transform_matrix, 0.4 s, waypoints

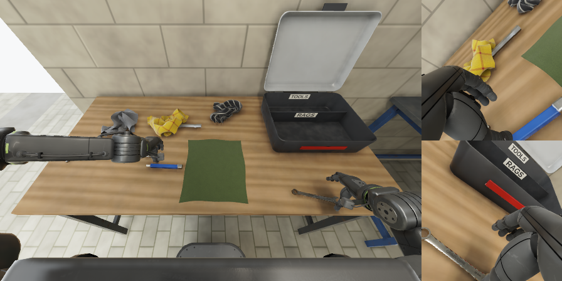R 306 -404 103, 0 0 -100, 97 -24 0, 81, tips 13 -10 103, 18 89 104, 3 90 105, -11 90 102, -24 88 86. L 453 201 105, 0 0 -100, -100 5 0, 43, tips 13 -13 104, 17 -68 105, 4 -71 105, -10 -70 102, -22 -69 93. Base. Head 0 52. Camera 127 0 610, 62 0 -79, 0 -100 0
right matrix: 0.240 0.971 0.000 0.306 0.971 -0.240 -0.004 -0.404 -0.004 0.001 -1.000 0.103; gripper: 0.081; thumb: 0.013 -0.010 0.103; index: 0.018 0.089 0.104; middle: 0.003 0.090 0.105; ring: -0.011 0.090 0.102; little: -0.024 0.088 0.086
left matrix: -0.045 -0.999 0.000 0.453 -0.999 0.045 0.002 0.201 -0.002 0.000 -1.000 0.105; gripper: 0.043; thumb: 0.013 -0.013 0.104; index: 0.017 -0.068 0.105; middle: 0.004 -0.071 0.105; ring: -0.010 -0.070 0.102; little: -0.022 -0.069 0.093
base: 0.000 0.000 0.000
head: 0.000 0.907

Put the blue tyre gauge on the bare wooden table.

right matrix: 0.240 0.971 0.000 0.306 0.971 -0.240 -0.004 -0.405 -0.004 0.001 -1.000 0.103
left matrix: -0.045 -0.999 0.001 0.451 -0.999 0.045 0.001 0.201 -0.001 -0.001 -1.000 0.092; gripper: 0.048; thumb: 0.013 -0.009 0.104; index: 0.017 -0.070 0.105; middle: 0.004 -0.070 0.105; little: -0.023 -0.071 0.092
